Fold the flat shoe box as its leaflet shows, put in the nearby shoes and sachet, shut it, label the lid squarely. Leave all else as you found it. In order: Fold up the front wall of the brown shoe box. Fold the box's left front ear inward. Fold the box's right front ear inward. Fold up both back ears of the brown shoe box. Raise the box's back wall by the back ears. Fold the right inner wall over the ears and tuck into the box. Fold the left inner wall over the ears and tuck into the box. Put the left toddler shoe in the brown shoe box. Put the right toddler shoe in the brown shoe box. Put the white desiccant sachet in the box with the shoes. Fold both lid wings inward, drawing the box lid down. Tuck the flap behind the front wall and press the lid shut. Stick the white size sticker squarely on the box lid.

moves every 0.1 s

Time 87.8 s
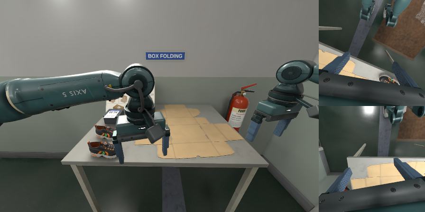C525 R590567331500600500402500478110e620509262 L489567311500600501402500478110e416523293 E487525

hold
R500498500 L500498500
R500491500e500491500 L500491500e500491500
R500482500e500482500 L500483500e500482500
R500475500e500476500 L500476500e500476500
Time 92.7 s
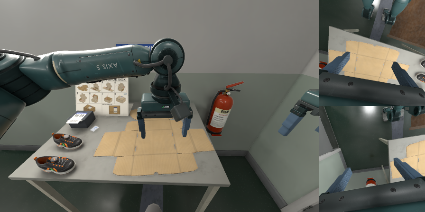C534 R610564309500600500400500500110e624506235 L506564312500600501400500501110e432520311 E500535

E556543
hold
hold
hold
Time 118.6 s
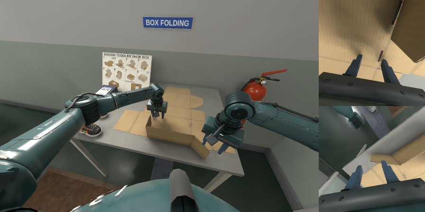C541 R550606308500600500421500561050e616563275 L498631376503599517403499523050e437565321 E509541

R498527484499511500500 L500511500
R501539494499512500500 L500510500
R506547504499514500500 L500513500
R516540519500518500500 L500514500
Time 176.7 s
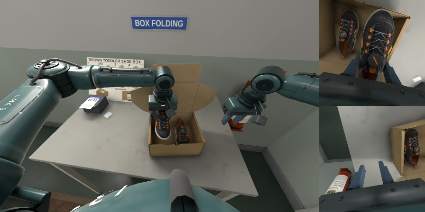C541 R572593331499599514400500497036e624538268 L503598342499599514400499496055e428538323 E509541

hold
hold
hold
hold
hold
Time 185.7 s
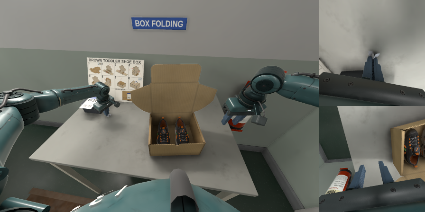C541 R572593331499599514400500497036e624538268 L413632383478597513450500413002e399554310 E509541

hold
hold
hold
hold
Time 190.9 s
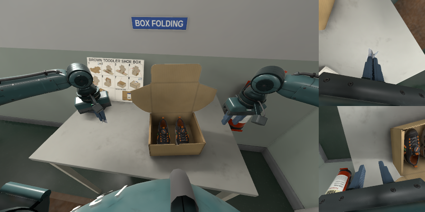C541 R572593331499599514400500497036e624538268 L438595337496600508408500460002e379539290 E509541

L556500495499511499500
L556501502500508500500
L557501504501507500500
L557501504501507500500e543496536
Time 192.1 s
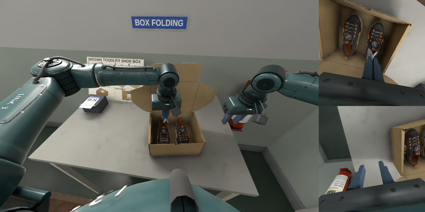C541 R572592331499599514400500498036e624538268 L508596340498599513400499493002e434537324 E509541

L531533505501504499500
L515548505
L503555505
L500553504e505525498
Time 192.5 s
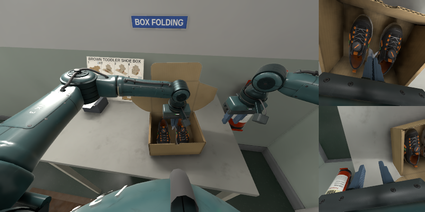C541 R572592331499599514400500497036e624537268 L516612342499599513400500496002e443546324 E509541

L499544503
L499533502
L499518501
hold
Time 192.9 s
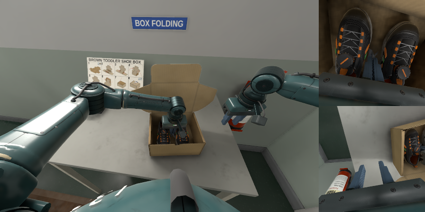C541 R572593331499599514400500497036e624538268 L516628343500599514400500496002e445555323 E509541

L500500500
hold
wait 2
L500500500500500500512
hold
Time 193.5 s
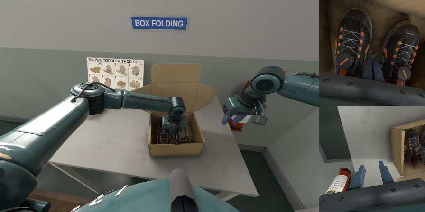C541 R572593331499599514400500497036e624538268 L516628343500599514400500496002e444555323 E509541

hold
hold
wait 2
L500498500
L500487500
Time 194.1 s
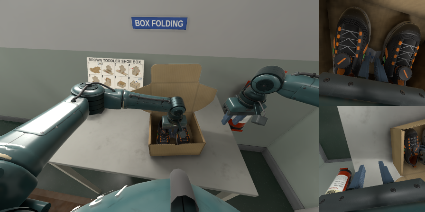C541 R572593331499599514400500497036e624538268 L516628343500599514400500496014e444555323 E509541

L500473500
L500459499
L499450498e497472503
L496446497e493469502
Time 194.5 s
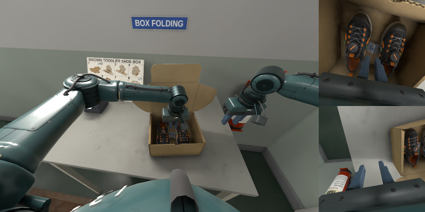C541 R572593331499599514400500497036e624538268 L516612343500599514400500496014e443546324 E509541

L490450494e488472500
L475461490
L463477486
L472489490
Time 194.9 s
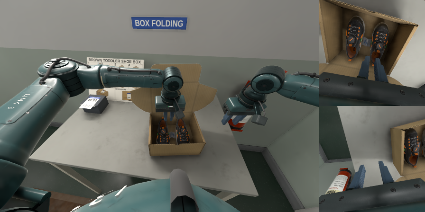C541 R572593331499599514400500497036e624538268 L507596339500599514400500496014e432538323 E509541

L488496496
hold
hold
hold
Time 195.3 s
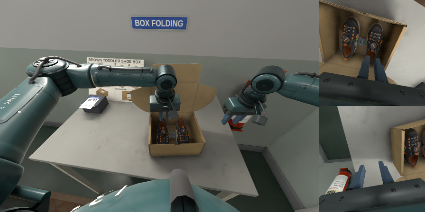C541 R572593331499599514400500497036e624538268 L504595338500599514400500496014e429537323 E509541

hold
B496501505
B484505517
B469510532
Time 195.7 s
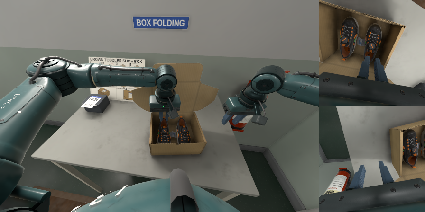C541 R572593331499599514400499497036e622538268 L504595338499599514400500496014e427537321 E509541

B459513542
B461512541
B472509530
hold
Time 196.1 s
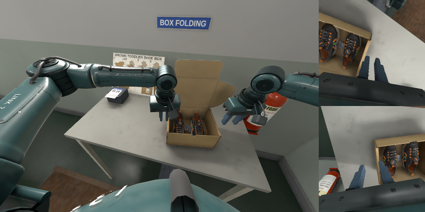C541 R572593331500599514400500497036e624538269 L504595338500599514400500496014e430537324 E509541

hold
hold
hold
hold
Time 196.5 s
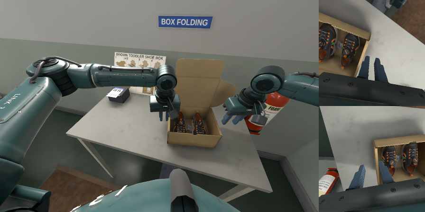C541 R572593331499599514400500497036e624538268 L504595338499599514400500496014e429537323 E509541

hold
hold
R504490509499489499500 L497491509501511499522
R508479519498478498500 L495481518503522497500
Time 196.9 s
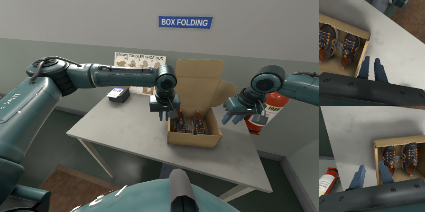C541 R572592332499599513400500492036e623538269 L504594339501599514400500501016e428537323 E509541

R510473524498472498500 L493476524503527496500
R511475524498472498500 L493477523503527496500
R511475523498473498500 L494477522503527497500
R511475523498473498500 L494477521504527497500
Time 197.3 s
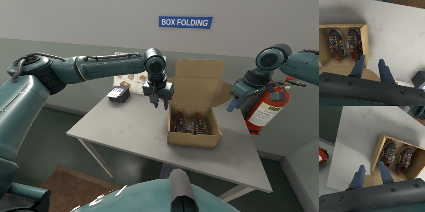C541 R576582341497599510409502459036e620534274 L501585347511598516406505535036e421535321 E509541

R511475523499472498500 L493477522504528497500
R511475523499472498500e485487516 L493477522504528497500e491496497
R510478522498473498500e484487516 L493477521503527496500e494495497
R510482521498474498500 L493478521503527496500e496495498
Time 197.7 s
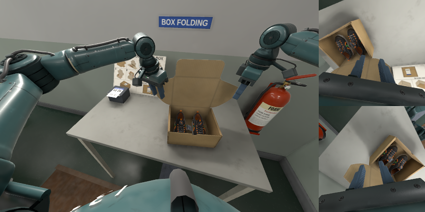C541 R581571352497600505435502424036e613530281 L498575357522597513431506572036e418533320 E509541

R510488520499476498500 L493481521503527497500
R510491519499478498500 L494485520504527497500
R509493519499478498500 L494490518504526497500
R509494519499477498500 L493493519503526497500
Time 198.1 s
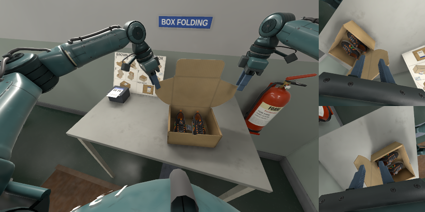C541 R585566360498600502464501407036e606527288 L495568366531595507463505593036e418533320 E509541

R509494519499478498500 L493495519503525497500
R509494517499480498500 L494495518503525497500
R506496511499487499500 L493495518504525497500
L494494517504524497500
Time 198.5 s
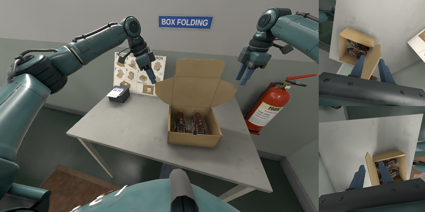C541 R589564366500600499490499401036e598526294 L493565373536593498499502600036e423535321 E509541

L496496511502516498500
hold
hold
hold
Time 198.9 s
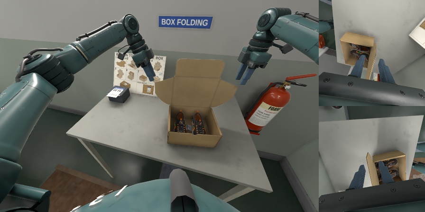C541 R589564366500600499490499400036e597526294 L492564376537593494513501599036e426534322 E509541

R500510506499499500492 L502509504500498501492
R501519511498498500500 L506518507499497501500
R501525510 L509524506
R501523504 L509522502499499500500e503507500
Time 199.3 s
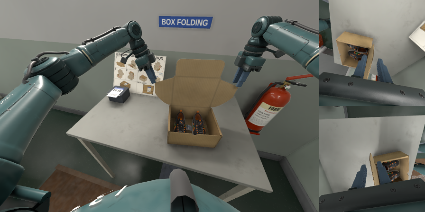C541 R589570369500600497492497400028e593529297 L494570378537593494510502599028e429537323 E509541

R501519499 L507517498
R500513499 L505512498
R500507500 L503507500
L501503500
